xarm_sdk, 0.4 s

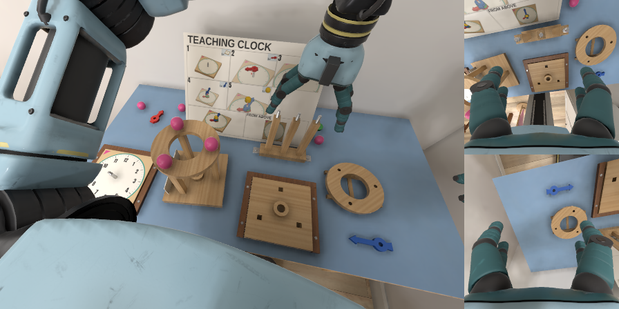R 355 -359 243, 0 0 -100, 0 100 0, 112, tips 19 -66 131, 19 66 131, -19 66 131, -19 -66 131. L 411 -17 263, 0 0 -100, 0 -100 0, 112, tips 19 66 131, 19 -66 131, -19 -66 131, -19 66 131. Head 21 58. Camera 117 23 517, 49 19 -85, 36 -93 0
right.set_servo_cartesian([354.6, -358.5, 242.5, 179.9, -0.1, -179.9])
right.set_gripper_position(850)
right.move_thumb(18.6, -65.7, 131.2)
right.move_index(18.6, 65.6, 131.2)
right.move_middle(-18.6, 65.6, 131.2)
right.move_ring(-18.6, -65.6, 131.2)
left.set_servo_cartesian([411.1, -17.2, 263.3, -179.9, 0.1, 0.1])
left.set_gripper_position(850)
left.move_thumb(18.6, 65.9, 131.1)
left.move_index(18.6, -65.9, 131.1)
left.move_middle(-18.6, -65.9, 131.1)
left.move_ring(-18.6, 66.0, 131.0)
head.move(21.3, 58.1)

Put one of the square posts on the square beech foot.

right.set_servo_cartesian([354.6, -358.5, 242.4, 179.8, -0.1, -179.9])
right.set_gripper_position(618)
right.move_thumb(18.5, -46.5, 131.0)
right.move_index(18.6, 47.2, 131.1)
right.move_middle(-18.6, 47.2, 131.1)
right.move_ring(-18.6, -47.2, 131.1)
left.set_servo_cartesian([443.8, -45.4, 292.2, -180.0, 0.2, 36.0])
left.set_gripper_position(620)
left.move_thumb(18.6, 46.6, 131.4)
left.move_index(18.6, -47.4, 131.5)
left.move_middle(-18.6, -47.5, 131.5)
left.move_ring(-18.6, 47.5, 131.4)
